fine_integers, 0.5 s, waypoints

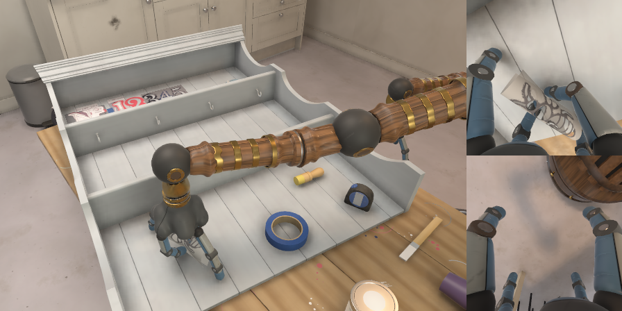R 494 51 546, 0 0 -100, 0 100 0, 195, tips 0 -110 179, 109 0 179, 0 109 179, -109 0 179. L 470 984 718, 0 0 -100, 22 -97 0, 0, tips 0 13 175, 116 0 177, 0 -6 172, -116 0 177. Camera -46 1234 1489, 60 -48 -64, -62 -78 0
49387,5098,54565,-5,-31391,26,19540,0,-10957,17894,10937,2,17900,0,10937,17900,-10937,2,17900,46960,98371,71816,-31204,-3552,45,0,0,1303,17475,11572,-1,17671,6,-593,17233,-11571,2,17672

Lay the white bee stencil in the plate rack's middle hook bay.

49386,5098,54566,-5,-31398,10,19540,0,-10955,17894,10935,2,17900,1,10935,17900,-10936,2,17900,46916,98354,74817,-31204,-3547,45,0,0,841,17216,11549,-1,17663,6,17,16859,-11548,2,17663
